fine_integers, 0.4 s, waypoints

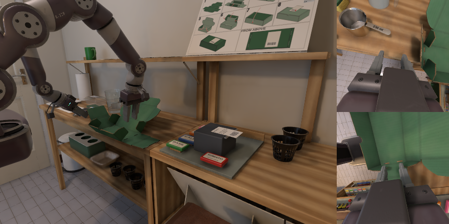R 503 -120 895, 0 27 -96, 100 2 0, 35. L 450 212 867, 71 1 -70, 2 -100 0, 50. Base. Camera 10 -759 1134, 73 63 -27, 64 -76 -3
50260,-12011,89548,-20567,-20978,-2807,3500,45047,21224,86659,-28914,-317,-12086,4968,0,0,0

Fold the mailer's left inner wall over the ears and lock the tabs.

50261,-12215,89575,-20565,-21037,-2671,3500,44982,21256,86578,-28912,-331,-12089,4968,3,-1,-2
